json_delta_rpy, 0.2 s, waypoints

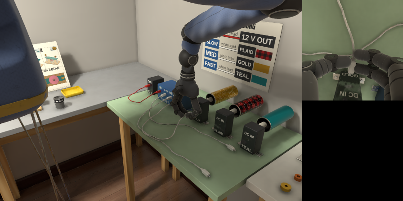R 714 -71 54, -1 -1 -100, -6 100 -1, 3, tips 0 -14 158, 15 11 160, -15 14 160. Base. Camera 55 -701 586, 54 72 -45, 79 -61 -2

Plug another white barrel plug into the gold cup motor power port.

{"arm": {"position": {"x": 11.5, "y": 1.4, "z": -3.5}, "rotation": {"roll": 0.2, "pitch": -0.3, "yaw": -0.1}, "grip": 0.00, "thumb": {"thumb_x": 0.0, "thumb_y": 15.9, "thumb_z": -10.0}, "index": {"index_x": 0.0, "index_y": -14.5, "index_z": -8.1}, "middle": {"middle_x": 0.0, "middle_y": -14.8, "middle_z": -8.0}}, "base": {"forward": 0.0, "left": 0.1, "turn_left": 0.0}}
